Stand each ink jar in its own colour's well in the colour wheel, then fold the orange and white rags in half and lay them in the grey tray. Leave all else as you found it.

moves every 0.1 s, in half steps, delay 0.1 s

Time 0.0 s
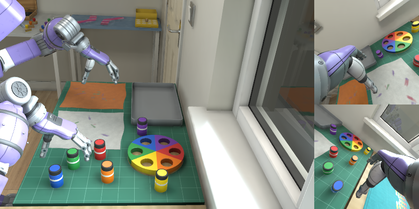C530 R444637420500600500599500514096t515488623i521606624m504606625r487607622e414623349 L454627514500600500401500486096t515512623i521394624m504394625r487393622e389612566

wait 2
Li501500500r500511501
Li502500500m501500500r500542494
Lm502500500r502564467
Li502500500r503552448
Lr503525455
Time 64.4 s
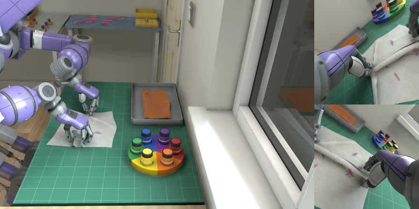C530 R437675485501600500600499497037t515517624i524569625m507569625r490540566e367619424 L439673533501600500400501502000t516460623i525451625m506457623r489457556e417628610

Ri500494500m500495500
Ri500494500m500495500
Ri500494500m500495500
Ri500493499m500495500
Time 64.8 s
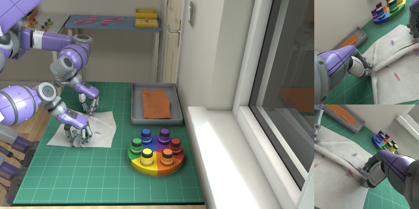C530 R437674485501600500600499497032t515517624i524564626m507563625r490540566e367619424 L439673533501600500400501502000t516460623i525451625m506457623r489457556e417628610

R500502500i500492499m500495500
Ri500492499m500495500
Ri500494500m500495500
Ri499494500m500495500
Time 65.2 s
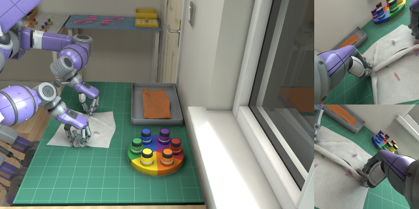C530 R437674485501600500600499497025t515518624i524557626m507558625r490540566e367619424 L439673533501600500400501502000t516460623i525451625m506457623r489457556e417628610

Ri499494500m500495500
Ri499493499m500494500
Ri500493498m500494500
Rm499494499
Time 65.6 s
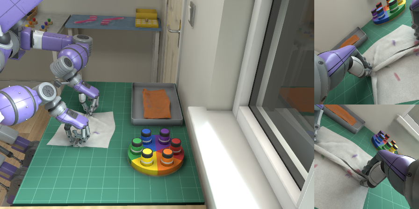C530 R437674485501600500600499497019t515518624i524552626m507552626r490540566e367619424 L439673533501600500400501502000t516460623i525451625m506457623r489457556e417628610

Rt501511499i499497499m499497498
Rt501518497i498496498m499495497r500500497
Rt502523495i497493497m499493496
Rr500500497
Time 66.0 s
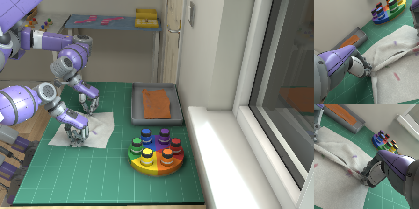C530 R437674485501600500600499497007t515524624i523545624m506547624r490540565e367619424 L439673533501600500400501502000t516460623i525451625m506457623r489457556e417628610

Rt501514497m499495498r500500497
Rt501514496m500495498
Rr500500497
Rt501515496r500501497
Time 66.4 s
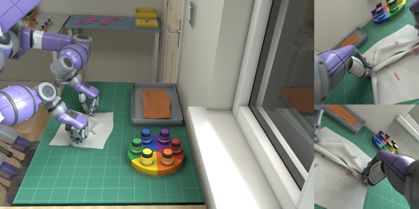C530 R437674485501600500600499497000t515531623i523544624m505543623r490540561e367619424 L439673533501600500400501502000t516460623i525451625m506457623r489457556e417628610

hold
Rr500501497
hold
Rr500501498
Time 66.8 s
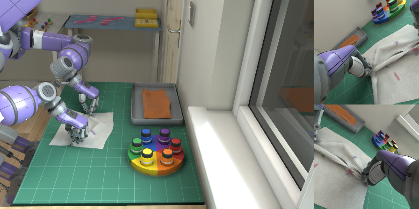C530 R437674485501600500600499497000t516531623i523544624m507544624r490541558e367619424 L439673533501600500400501502000t516460623i525451625m506457623r489457556e417628610

hold
Rr500501499 L500502500
R502498501 L500500500
R502492499 L502494501e502490501
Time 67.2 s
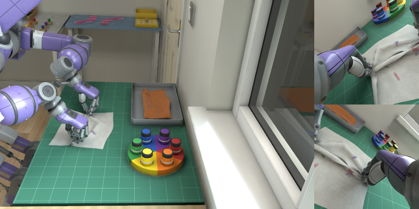C530 R437674485501600500600499497000t516531623i523544624m507544624r490543556e367619424 L439673533501600500400501502000t516460623i525451625m506457623r489457556e417628610

R504482499 L502484499e503484503
R504468499 L504468499e503480503
R506458500t501515495 L506458500e502478499
R506456500 L506454500e502474499
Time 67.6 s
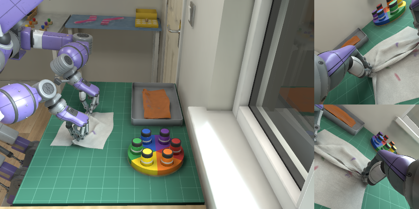C530 R438671485501600500600499497000t516531623i523544624m507544624r490543556e368619424 L439670533501600500400501502000t516460623i525451625m506457623r489457556e418625610

R504464501 L504464499
R502480501 L502480499
L500494500
R500500500
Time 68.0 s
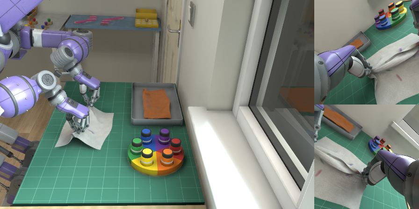C530 R439663485501600500600499498000t516531623i523544624m507544624r490543556e368617424 L440662533501600500400501502000t516460623i525451625m506457623r489457556e418621609

hold
R505496504 L505498506
R515484513 L513492514
R528470525499500498500e542488512 L527478529499500498500
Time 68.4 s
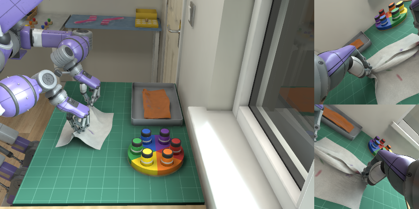C530 R439662486501600500600499497000t516531623i523544624m507544624r490543556e369617424 L441662534501600500400501502000t516460623i525451625m506457623r489457556e418621610

R546456543499498496500 L543460546499498496500
R561444555500496494500 L555446560500498494500
R565442561500496494500 L560440566500496494500e483464551
R565442563500498494500 L562440566500496494500
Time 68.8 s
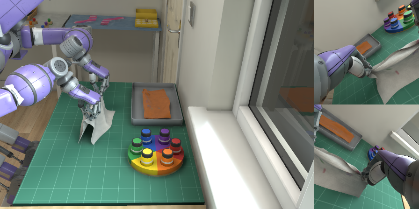C530 R450652495504600500600496499000t516531623i523544624m507544624r490543556e382615430 L451653544505600500400505501000t516460623i525451625m506457623r489457556e416618618

R567438563500498494500 L562440566500498494500
R569440564500498494500 L564442567500498494500
R571442565500496494500 L566442565500496494500
R574450561500496492500 L569448564500496492500
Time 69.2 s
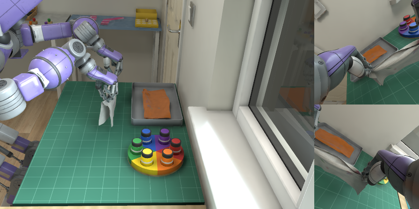C530 R465640509508600500600492501000t516531623i523544624m507544624r490543556e399609441 L464640559509600500400509499000t516460623i525451625m506457623r489457556e412612628

R583462560502498486500 L578462561501498488500e487484523
R589476558501498482500 L587476557500498485500
R594492550499498481500 L590490549501498482500
R599500546500498479500 L594500549502498480500
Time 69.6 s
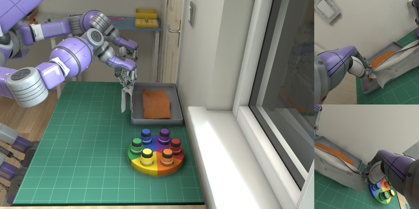C530 R483632522517598501598483503000t516531623i523544624m507544624r490543556e410606456 L482632571517599500402517497000t516460623i525451625m506457623r489457556e410609632

R600504544502498480500e533506560 L597506547500498479500
R600506544500498477500 L596504543500498479500
R600506542500498477500 L596506543500498477500
R598512537502498480500 L594512536500498477500e513510477
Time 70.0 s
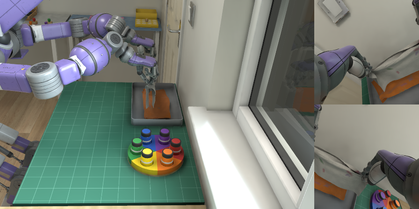C530 R505632532531595501595469504000t516531623i523544624m507544624r490543556e418607470 L503632581531595501405531496000t516460623i525451625m506457623r489457556e411612631

R594520528501500482500 L592522527501500482500e520512462
R583532516500500485500 L583530516502500486500e520520452
R565546507500500487500 L565546507501500490500e517524455
R542556500 L539554501
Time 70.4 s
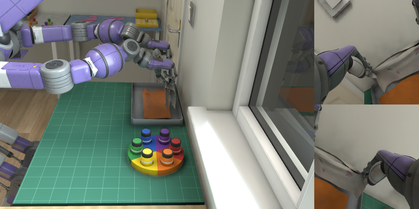C530 R524637537541591502591459505000t516531623i523544624m507544624r490543556e423611486 L522637587541591502409541496000t516460623i525451625m506457623r489457556e414615624

R511562499 L509560497499500496500
R482558497 L481560494
R462556495500500500500 L461558497500500500500
R451554496501500502500 L451554496499500504500
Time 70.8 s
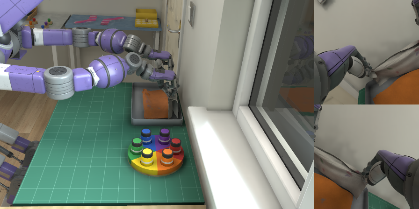C530 R525649537543590502590457504000t516531623i523544624m507544624r490543556e424617488 L522650587543590502410543495000t516460623i525451625m506457623r489457556e415621622

R447550497 L447550497
R445550496499500504500 L445548496501500504500
R445546496499500504500 L445546496501500504500e477520537
R447540497501500504500 L447542497e480514534
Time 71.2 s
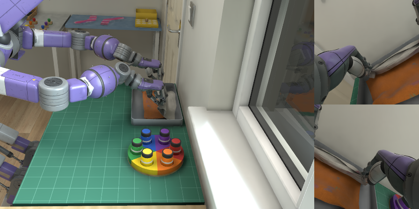C530 R513660537542591502591458504000t516531623i523544624m507544624r490543556e422623478 L511660586541591502409541495000t516460623i525451625m506457623r489457556e410628631

R449540497 L449540497499500504500
R452534499 L453532497
R461526497499500502500 L461524499
R471518498499500504500t501514496i499496498m499496498 L471520500501500502500t500487495i496509496m499503498
